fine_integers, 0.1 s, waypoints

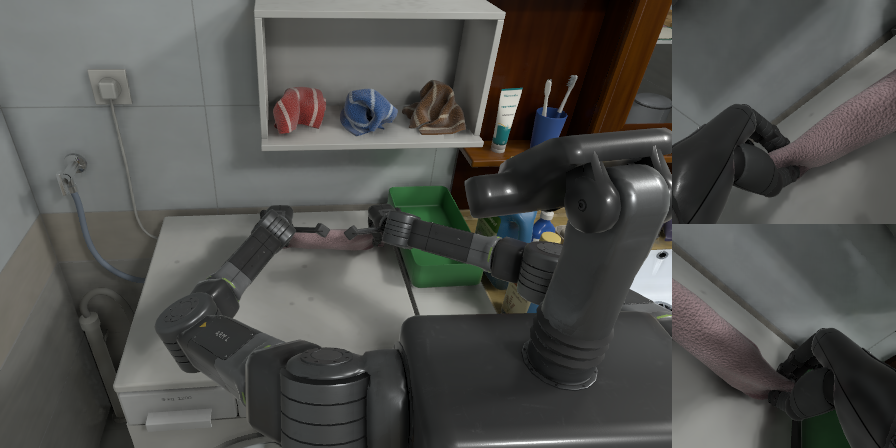R 707 70 34, 38 0 -93, 92 10 38, 7, tips 16 30 125, 20 54 127, 4 51 127, -12 47 122, -28 49 109. L 707 292 33, 38 -1 -92, -92 1 -38, 8, tips 16 -31 125, 21 -55 126, 4 -54 126, -13 -47 122, -28 -49 109. Base. Camera -301 249 786, 81 -7 -58, -6 -100 3
70668,6971,3376,19017,20969,3728,729,1567,3012,12529,2048,5426,12659,371,5056,12679,-1211,4694,12165,-2804,4923,10872,70747,29217,3312,-20011,20173,-4027,821,1605,-3105,12472,2072,-5490,12626,425,-5362,12623,-1276,-4746,12160,-2786,-4913,10934,0,0,0

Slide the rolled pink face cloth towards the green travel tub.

70336,6927,3161,19299,21268,3325,121,1689,4892,11982,2046,4380,12231,442,4341,12274,-1210,4683,12160,-2801,4927,10871,70395,29422,3041,-20287,20458,-3479,2,1670,-4814,11957,1998,-4393,12220,451,-4789,12355,-1269,-4713,12145,-2787,-4908,10934,-35,5,3
